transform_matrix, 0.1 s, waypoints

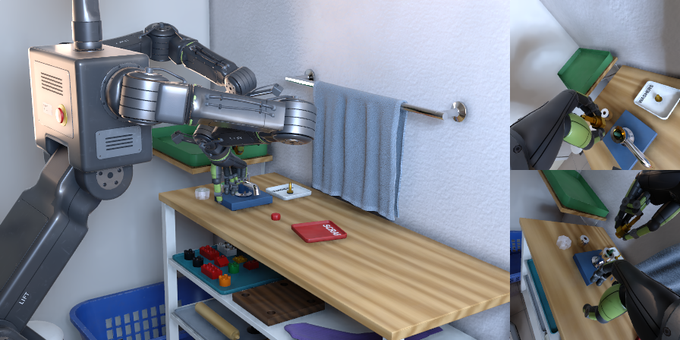R 382 0 62, 3 3 -100, 86 50 5, 44, tips 15 18 124, 24 76 126, 6 78 125, -10 40 66, -21 39 60. L 483 80 159, 0 1 -100, -41 -91 -1, 20, tips 16 -29 124, 24 -65 125, 6 -63 125, -10 -43 56, -22 -42 51. Base. Camera -691 -1605 681, 57 78 -28, 81 -59 0
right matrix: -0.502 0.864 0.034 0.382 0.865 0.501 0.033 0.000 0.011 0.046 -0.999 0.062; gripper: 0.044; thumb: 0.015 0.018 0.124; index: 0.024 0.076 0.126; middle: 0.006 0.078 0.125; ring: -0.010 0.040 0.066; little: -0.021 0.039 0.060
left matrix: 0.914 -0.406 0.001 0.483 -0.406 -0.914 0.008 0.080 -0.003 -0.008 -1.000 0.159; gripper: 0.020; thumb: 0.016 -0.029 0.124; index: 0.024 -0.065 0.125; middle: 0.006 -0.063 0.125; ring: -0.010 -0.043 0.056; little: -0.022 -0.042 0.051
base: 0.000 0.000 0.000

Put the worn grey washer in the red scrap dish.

right matrix: -0.500 0.865 0.031 0.387 0.866 0.500 0.022 0.003 0.003 0.037 -0.999 0.084; gripper: 0.026; thumb: 0.015 0.027 0.124; index: 0.024 0.065 0.126; middle: 0.006 0.066 0.125
left matrix: 0.707 -0.707 -0.004 0.483 -0.707 -0.707 0.002 0.135 -0.004 0.001 -1.000 0.166; gripper: 0.006; thumb: 0.017 -0.048 0.118; index: 0.023 -0.056 0.122; middle: 0.006 -0.054 0.121; little: -0.021 -0.041 0.051
